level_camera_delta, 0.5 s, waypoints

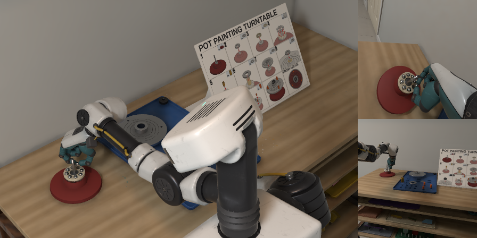R -285 1133 1237, 0 100 0, -98 0 21, 1, tips 18 34 106, 19 56 108, 7 44 65, -10 42 59, -21 41 53. Base. Camera 1930, 0 62 79, 100 0 0

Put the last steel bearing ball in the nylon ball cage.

R500504500500500500499t500503499i501496498m500500500r500500500l500500500 B500500500
